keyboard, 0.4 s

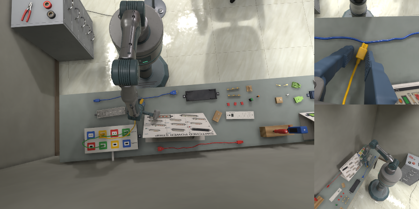R -96 1290 193, 11 91 40, 96 1 -28, 33. Base. Camera 1307, 1 99 14, 100 -1 0

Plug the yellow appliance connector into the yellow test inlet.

> x20
